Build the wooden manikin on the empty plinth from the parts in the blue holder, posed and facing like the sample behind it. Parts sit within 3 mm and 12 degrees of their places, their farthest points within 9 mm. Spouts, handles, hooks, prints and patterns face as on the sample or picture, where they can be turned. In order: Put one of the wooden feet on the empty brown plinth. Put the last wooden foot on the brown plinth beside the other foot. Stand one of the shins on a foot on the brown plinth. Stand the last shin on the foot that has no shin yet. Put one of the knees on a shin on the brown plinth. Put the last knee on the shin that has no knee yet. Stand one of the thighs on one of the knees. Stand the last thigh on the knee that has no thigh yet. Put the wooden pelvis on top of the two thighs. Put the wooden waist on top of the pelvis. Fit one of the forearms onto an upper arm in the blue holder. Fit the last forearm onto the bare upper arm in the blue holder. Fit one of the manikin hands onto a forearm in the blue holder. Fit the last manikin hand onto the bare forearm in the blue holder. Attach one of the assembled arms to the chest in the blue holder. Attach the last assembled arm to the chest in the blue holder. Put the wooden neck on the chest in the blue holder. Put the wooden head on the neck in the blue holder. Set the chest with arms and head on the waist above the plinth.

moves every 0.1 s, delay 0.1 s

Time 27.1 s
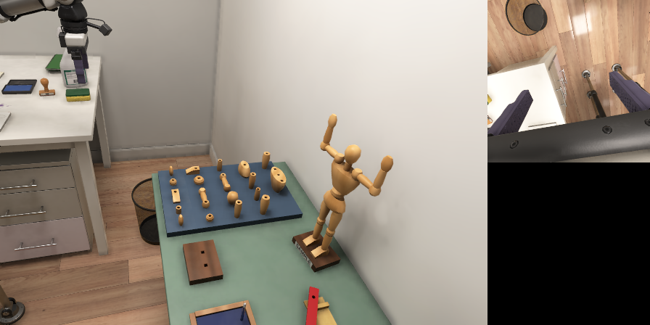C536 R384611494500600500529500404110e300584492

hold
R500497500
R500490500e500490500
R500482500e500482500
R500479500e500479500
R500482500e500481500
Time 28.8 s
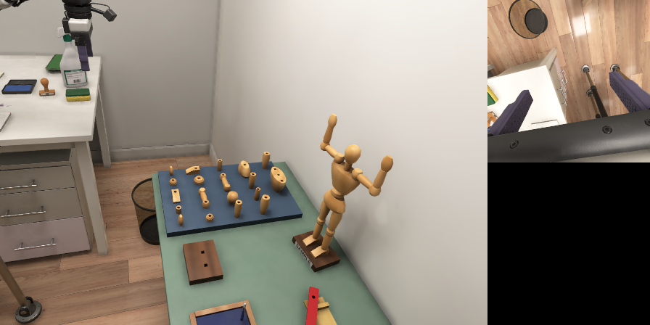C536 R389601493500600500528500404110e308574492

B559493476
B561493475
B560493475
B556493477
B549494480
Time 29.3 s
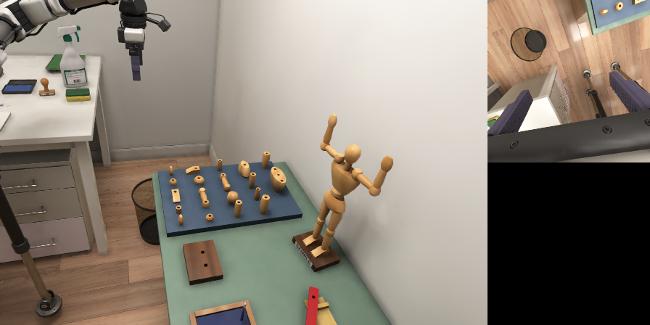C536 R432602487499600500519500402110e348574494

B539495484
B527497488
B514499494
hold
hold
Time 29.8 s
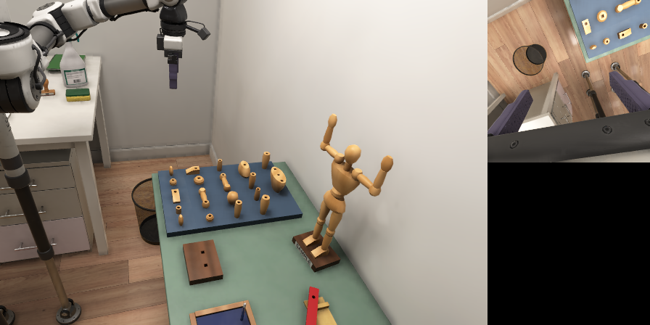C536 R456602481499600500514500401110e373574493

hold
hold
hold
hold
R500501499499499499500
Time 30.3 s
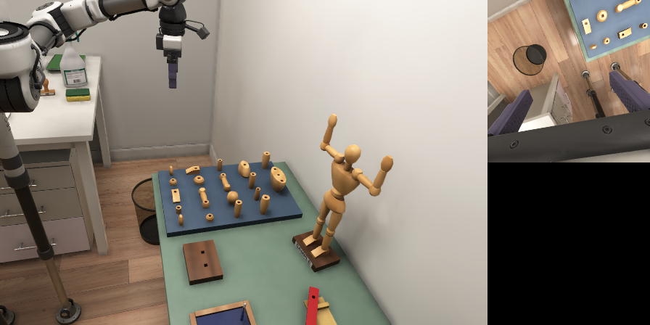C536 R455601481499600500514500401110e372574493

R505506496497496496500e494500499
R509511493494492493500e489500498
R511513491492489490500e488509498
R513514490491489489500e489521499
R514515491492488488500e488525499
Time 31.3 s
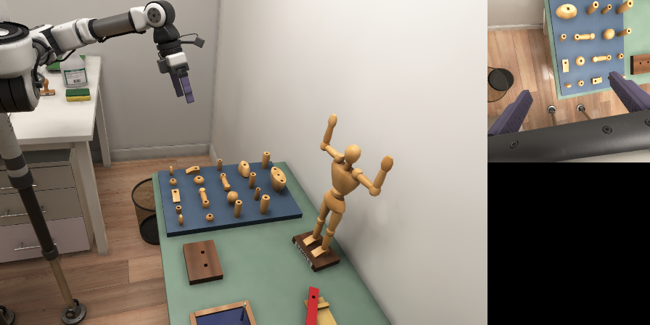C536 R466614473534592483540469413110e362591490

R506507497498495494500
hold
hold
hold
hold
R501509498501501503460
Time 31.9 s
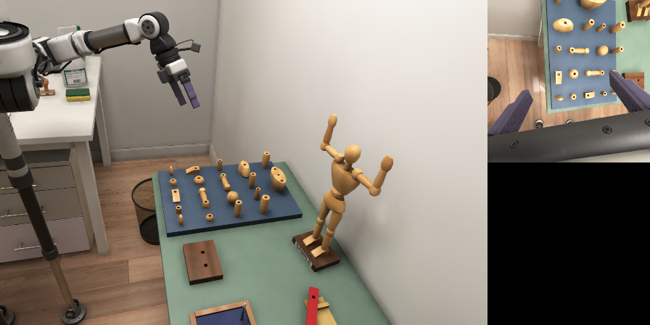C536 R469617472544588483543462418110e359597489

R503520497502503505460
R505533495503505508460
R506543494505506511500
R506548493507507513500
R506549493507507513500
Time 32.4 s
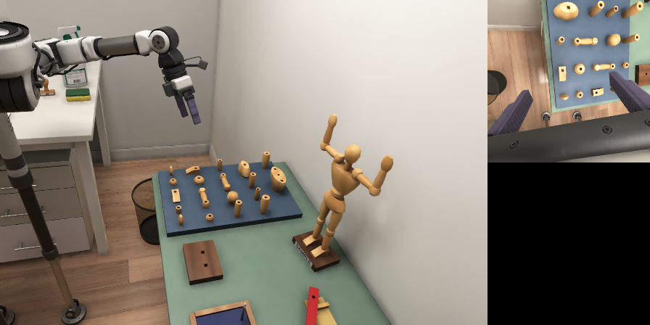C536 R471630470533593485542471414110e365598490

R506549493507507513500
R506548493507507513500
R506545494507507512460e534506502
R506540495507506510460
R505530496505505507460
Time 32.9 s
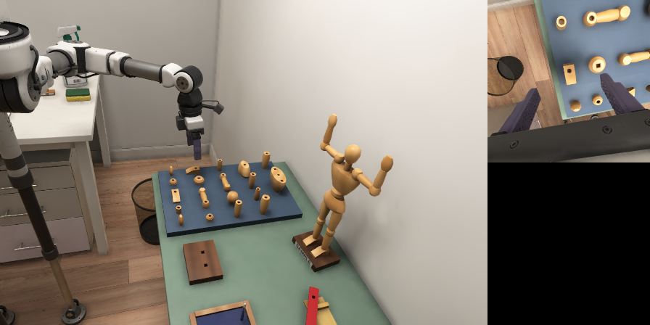C536 R474656466508600494534492406079e383598493

R503520498503503505468
R501510499502501502500
hold
R500500499500500500500
hold
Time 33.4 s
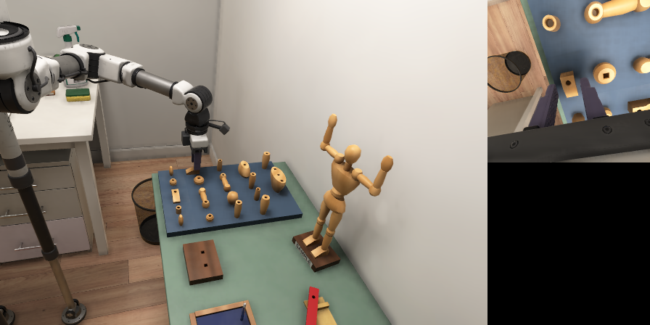C536 R476666465500600500530500405033e390600492

R500501500
R500508501
R500515501
R500516500
R501512500
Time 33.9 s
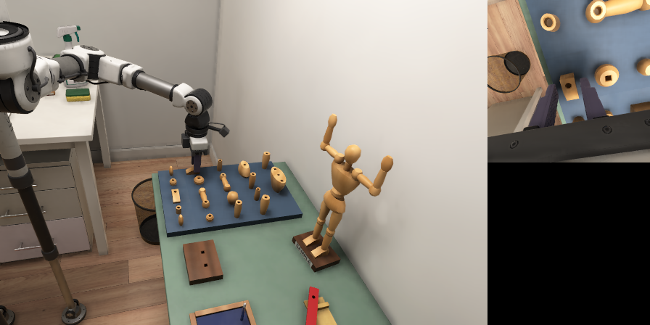C536 R476669465499600500530500405033e391601492

R500507500
hold
hold
R500499500500500500467
hold
hold
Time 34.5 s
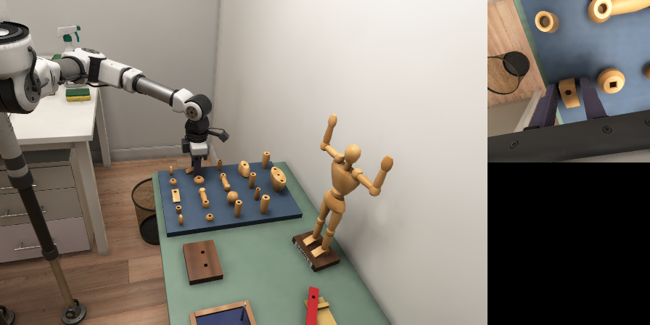C536 R476673465500600500530500405033e391603492

hold
hold
hold
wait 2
R500491500
R500480499e500495501
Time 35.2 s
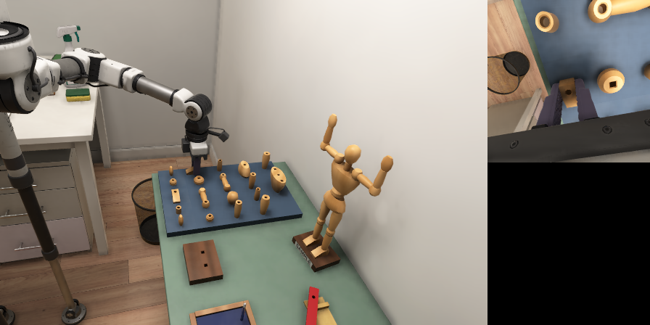C536 R476672465499600500530500405020e391603492

R501469493
R503463486
R506462473
R507466463
R509475454
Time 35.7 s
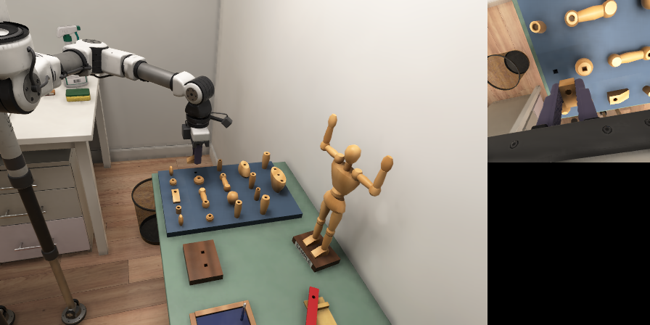C536 R477655456500600500530500405020e394596493

R510484450499500500500e534498495
R510492448e537503492
R510498447e540504489
R510503446e542506486
R510507447
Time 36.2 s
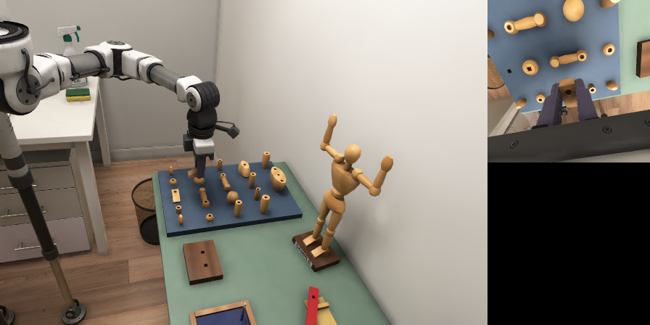C536 R482649429499600500530500405020e413594489

R510510448
R510513448
R509517449
R509520451e537515472
R509523455e533516471
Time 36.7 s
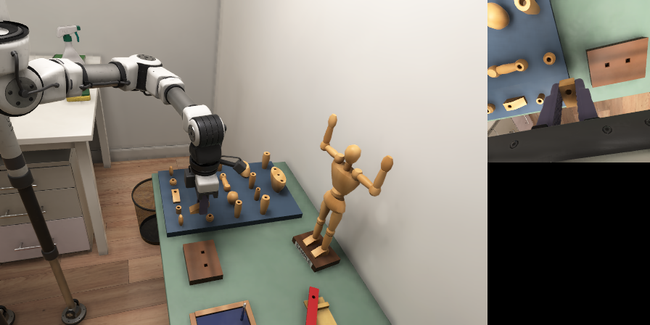C536 R487656401499600500530500405020e436598478

R508524460e527516473
R505521471
R502516482
R502508493
hold
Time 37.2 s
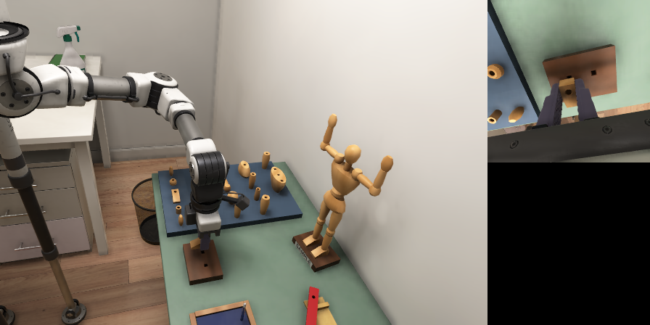C536 R490666385500600500530500405020e449605465

R500500500
hold
R500501500
R499504500
R499508500501500500500
R499509500
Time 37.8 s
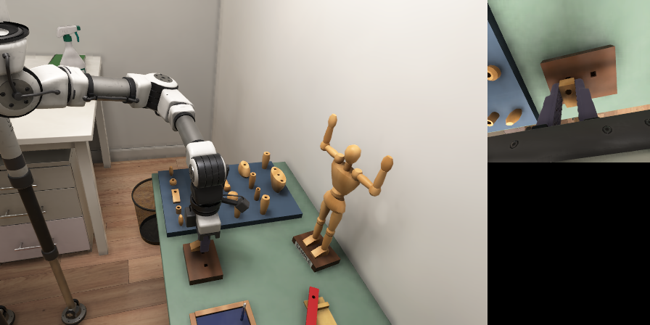C536 R490668385500600500530500405020e449606465

R500509500
R500510500
R500511500
R499513500
R499514500
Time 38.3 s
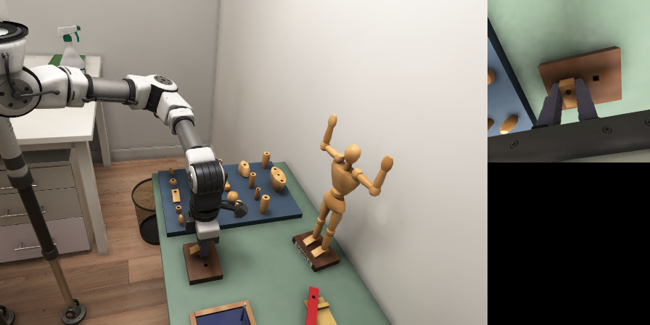C536 R490672385500600500530500405020e449607464

R500512500
hold
hold
R500504500
R499500500500500501510
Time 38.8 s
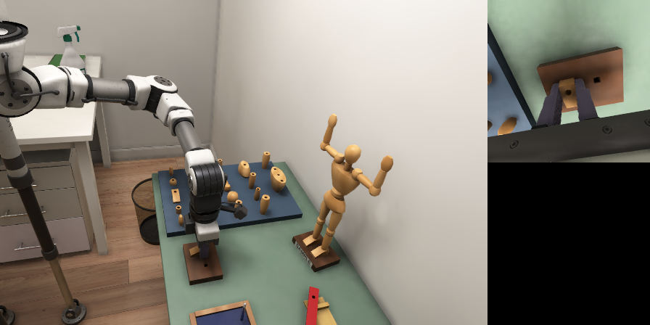C536 R490673385500600500530500405020e449608464

hold
R500499500
R500499500500500500500
hold
hold
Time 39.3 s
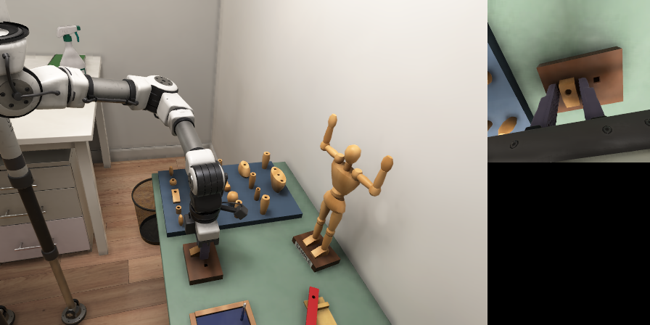C536 R490673385500600500530500405030e449607464

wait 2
R500490500500500500503e500499500
R499481501500499500500
R496480507500493500500
R493484513500486500500
R491489518500482500500
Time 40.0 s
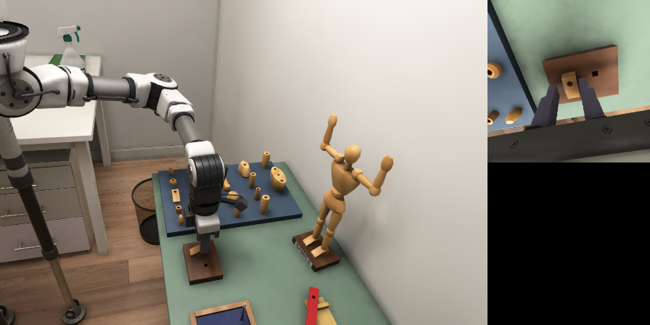C536 R490666386500600500534500406030e448605466

R490493520500480500500
R489495522500480500500
R488497522500481501500e477506516
R488498522500481501500
R488498522500481500500
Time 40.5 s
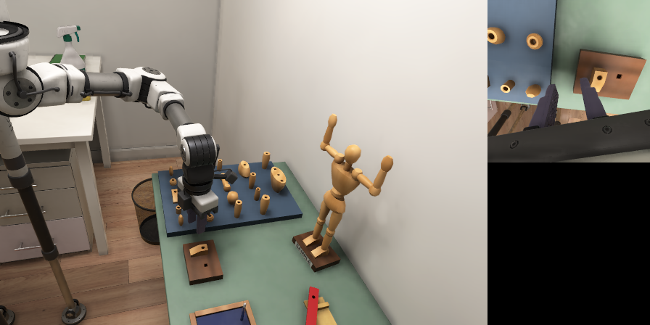C536 R484662397500600500565500424033e438606474

R488499523500481500500
R488499523500480500500
R488500522500480500500
R489500522500481500500e475506510
R489500522500481500500
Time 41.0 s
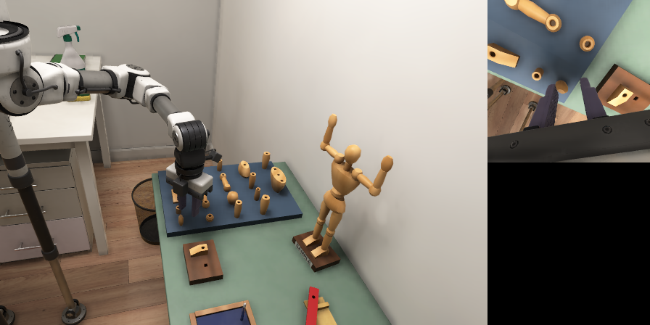C536 R477662409500600500588500453033e424607482

R488501522500481500500
R488501522500481501500
R488502522500481501500
R488503522500481500500
R489503522500481500500e472507504
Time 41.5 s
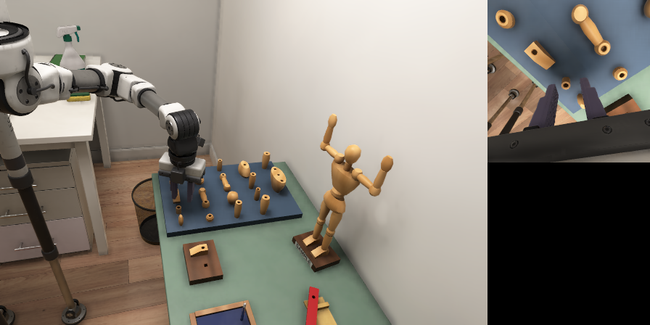C536 R471662421500600500599500487033e410610487

R489504522501480500500e472508503
R489506521501481500500
R491511518500483500500
R493516514500486500500
R496520507500491500500
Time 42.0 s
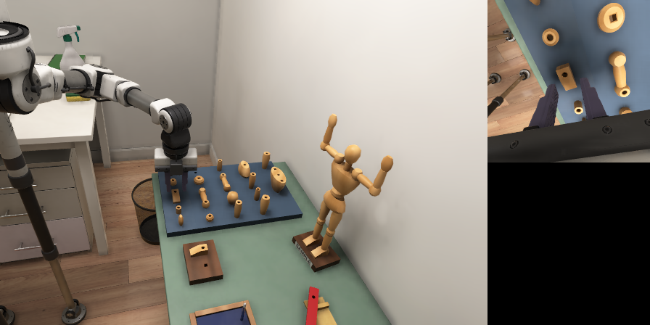C536 R465665432500600500598500522033e395613488

R498520502
R500512500
R500504500
hold
hold
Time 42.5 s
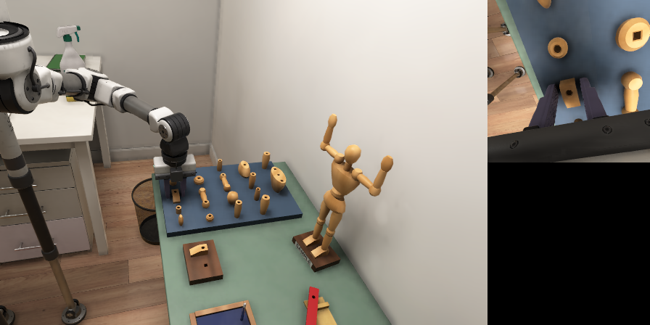C536 R464673434500600500595500530033e392616487

R500500500500500500467
hold
hold
hold
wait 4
R500491500e501499500
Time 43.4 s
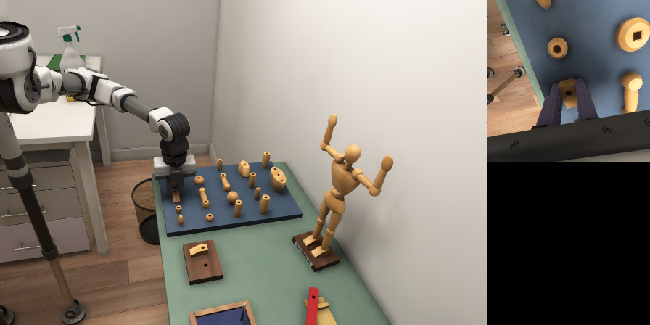C536 R464673434500600500595500530020e392616487

R500481500500501500500e503496501
R501475497500506500500
R503473494500511500500
R507476487500515500500
R510482481500518501500
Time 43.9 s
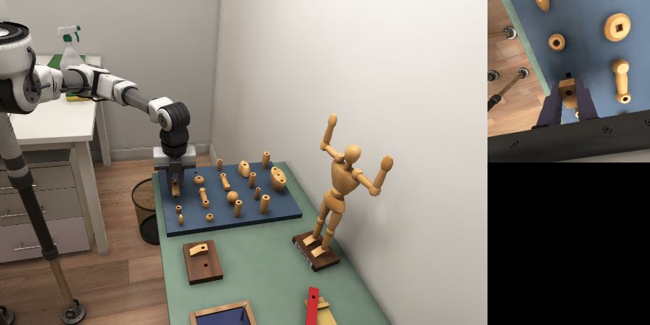C536 R465663433500600500598500522020e394612489

R512487477500518501500
R513490475500518500500e531496495
R513494474500518499500e531499492
R513496473500518500500
R513498473499518500500
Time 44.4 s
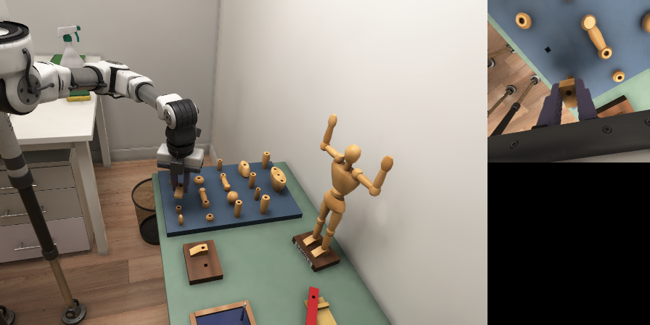C536 R471656421500600500599500488020e411608487

R513499473499518500500
R513500474500518500500
R513501474500518500500
R513502473500519499500e528500485
R513502473500519499500e527501484
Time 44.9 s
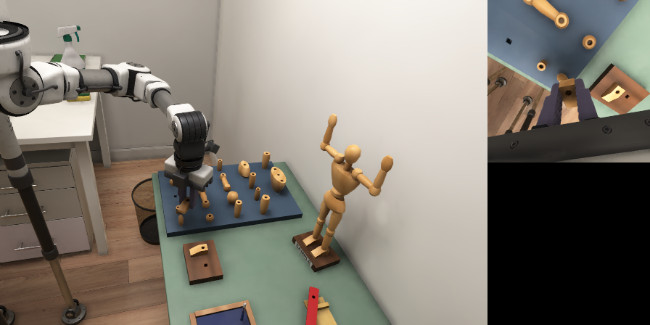C536 R478656406499600500589501455020e428605481

R513503474500518500500
R514504474500518500500
R513505474499518500500
R513506474499518500500
R513507474500518500500
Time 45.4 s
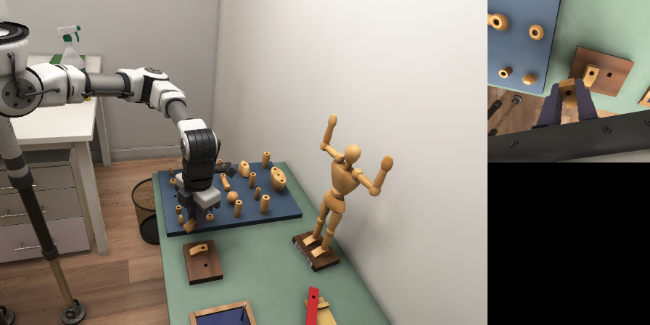C536 R485658392499600500569500427020e443605471

R512509474500518499500
R512511476500518499500e519503478
R511512478500518500500e516505480
R509514482500515500500
R506514488500512500500
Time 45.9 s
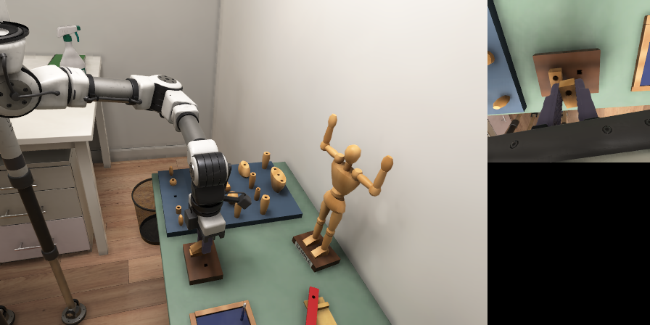C536 R492663379499600500540501408020e454605460

R503508495500507500500
hold
R500500500
hold
R500501500
R499504500
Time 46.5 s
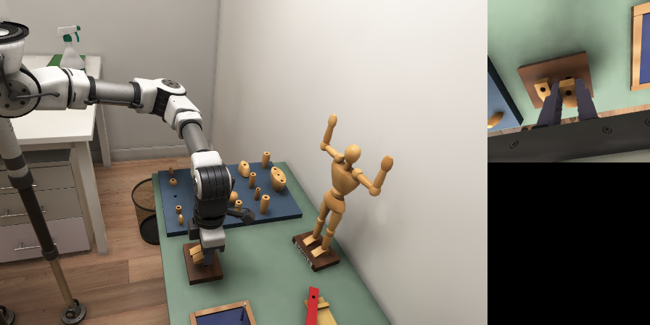C536 R493667375499600500529501404020e456606457

R499508500
R500510500
R500509500500500499500
R500510500
R500511500
